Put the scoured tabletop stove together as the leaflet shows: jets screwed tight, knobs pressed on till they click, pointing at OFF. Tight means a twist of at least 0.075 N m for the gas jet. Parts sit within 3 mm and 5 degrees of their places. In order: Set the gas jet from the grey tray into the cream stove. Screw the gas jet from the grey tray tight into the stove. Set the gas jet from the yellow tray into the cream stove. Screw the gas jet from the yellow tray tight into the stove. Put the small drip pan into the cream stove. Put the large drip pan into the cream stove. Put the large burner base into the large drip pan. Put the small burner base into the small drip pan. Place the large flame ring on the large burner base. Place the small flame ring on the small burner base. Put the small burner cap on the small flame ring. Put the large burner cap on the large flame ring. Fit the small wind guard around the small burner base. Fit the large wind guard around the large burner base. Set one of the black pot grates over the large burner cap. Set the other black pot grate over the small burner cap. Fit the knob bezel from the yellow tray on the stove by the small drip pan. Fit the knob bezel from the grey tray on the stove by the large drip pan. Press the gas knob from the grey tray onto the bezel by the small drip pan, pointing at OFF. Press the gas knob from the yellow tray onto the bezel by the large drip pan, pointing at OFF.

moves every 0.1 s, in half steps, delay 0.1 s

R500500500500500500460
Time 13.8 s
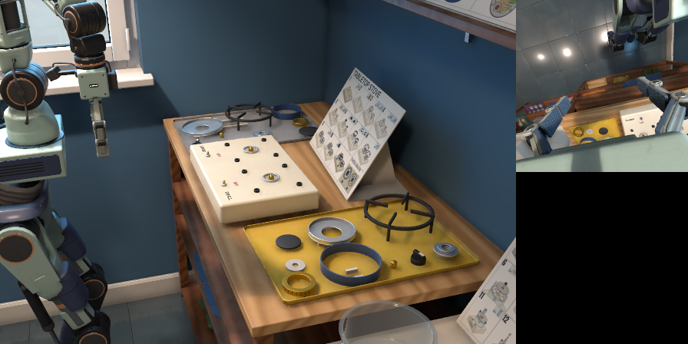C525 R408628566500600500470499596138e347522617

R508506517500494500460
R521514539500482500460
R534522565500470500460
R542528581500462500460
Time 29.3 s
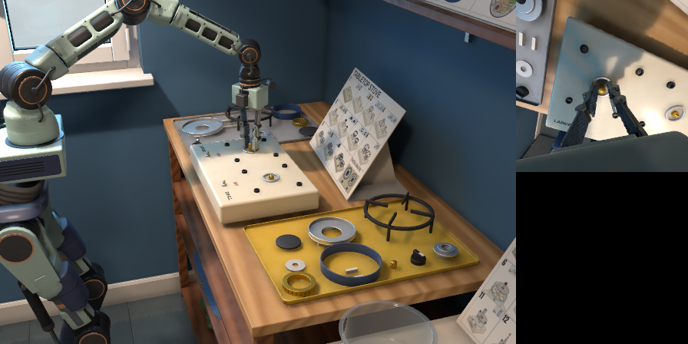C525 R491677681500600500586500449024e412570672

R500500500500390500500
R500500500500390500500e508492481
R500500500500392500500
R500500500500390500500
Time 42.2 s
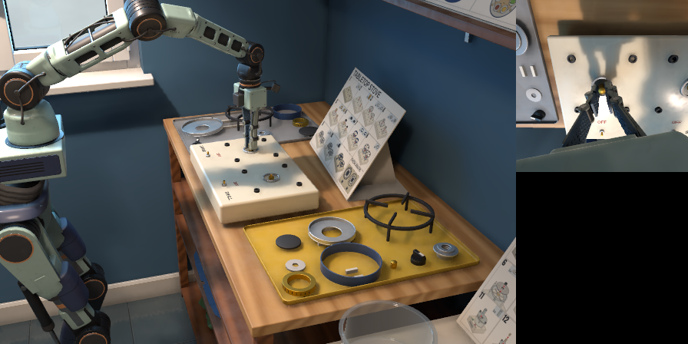C525 R491677681500600500554500416014e428570633

hold
R499504498
R499508498
R499512498500524500500
R499512498500570500500
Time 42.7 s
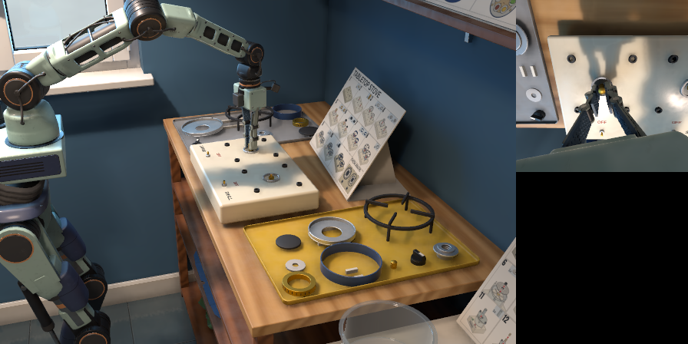C525 R491677681500600500554500416014e428570633

R500512500498600501500
R500512500500608503500
R500512500498610501500
R500512500500612500500
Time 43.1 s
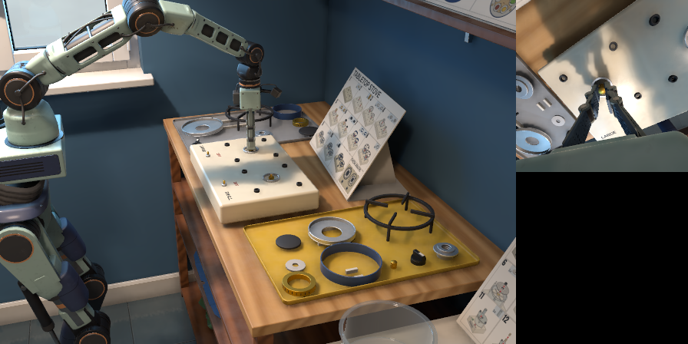C525 R491677681500600500492500400014e426569637

R500512500500612500500
R500510500500612500500
R500510500498610501500
R500510500498612501500
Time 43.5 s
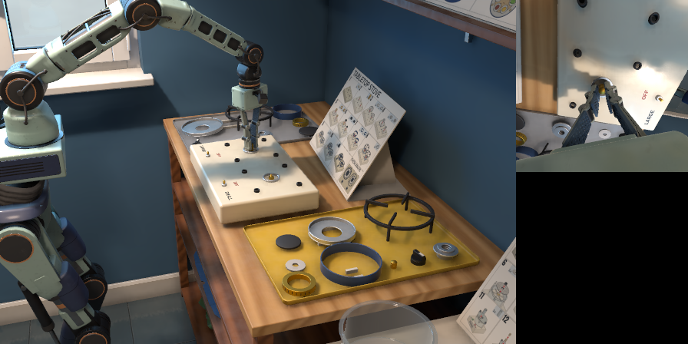C525 R491677681500600501421501439014e423566642

R500510500500612500500
R500510500500610500500
R500510500500612500500
R500510500500610500500
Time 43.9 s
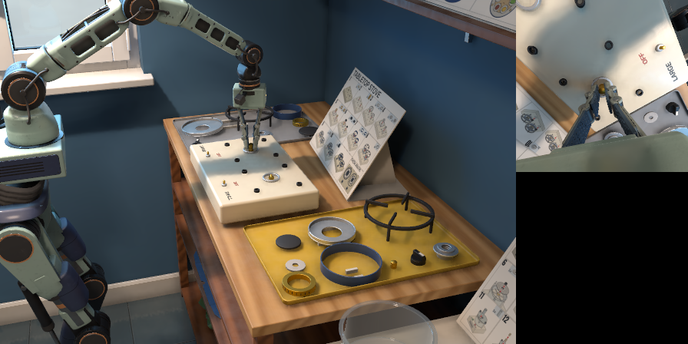C525 R491677681500600500402500518014e421565648

R500510500500610500500
R500510500500610500500
R500510500500612500500
R500510500500612500500
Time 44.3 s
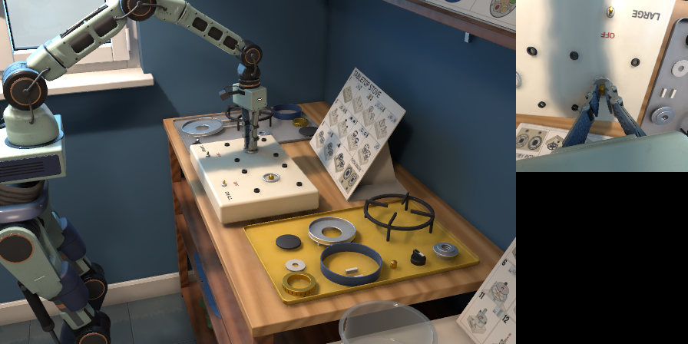C525 R491677681500600500447500585014e419565654

R502510499501610502500
R502510499501610502500
R500510500498610501500
R500510500498610501500
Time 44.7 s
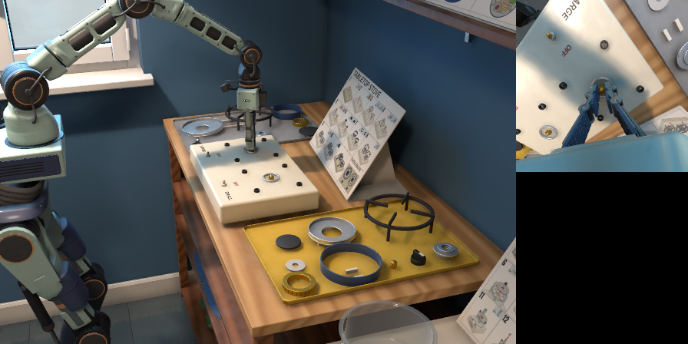C525 R491677681500600501528499596014e417566660

R500508500500612500500
R500508500500612500500
R500508500498610501500
R500508500498612501500e488518536
